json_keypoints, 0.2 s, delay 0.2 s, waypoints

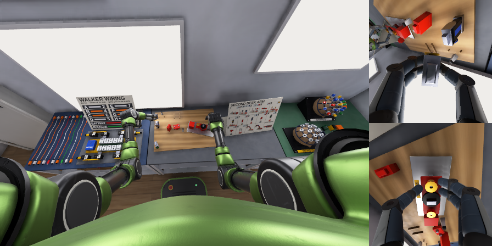R 553 -244 813, 0 0 -100, -97 23 0, 30, tips 0 -24 146, 12 23 146, -12 23 147. L 634 192 878, 25 -73 -64, 51 66 -56, 13, tips 0 15 145, 12 -15 146, -12 -15 146. Base. Camera 100 -5 1703, 49 -4 -87, -8 -100 0
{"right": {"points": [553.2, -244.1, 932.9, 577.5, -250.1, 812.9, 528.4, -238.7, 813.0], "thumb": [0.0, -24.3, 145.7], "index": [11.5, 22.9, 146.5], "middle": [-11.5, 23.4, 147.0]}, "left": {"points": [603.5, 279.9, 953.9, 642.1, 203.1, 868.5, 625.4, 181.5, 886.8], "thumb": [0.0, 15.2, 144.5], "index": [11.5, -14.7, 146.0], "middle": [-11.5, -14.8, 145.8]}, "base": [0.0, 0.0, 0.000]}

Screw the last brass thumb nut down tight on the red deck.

{"right": {"points": [552.7, -244.5, 932.7, 571.7, -249.0, 812.7, 533.4, -240.1, 812.8], "thumb": [0.0, -18.3, 145.7], "index": [11.5, 18.4, 146.5], "middle": [-11.5, 17.0, 147.0]}, "left": {"points": [603.3, 280.3, 954.0, 639.0, 199.7, 871.8, 628.2, 185.7, 883.7], "thumb": [0.0, -15.2, 127.0], "index": [11.5, 11.3, 133.1], "middle": [-11.5, 10.9, 133.1]}, "base": [0.0, -0.3, -0.001]}
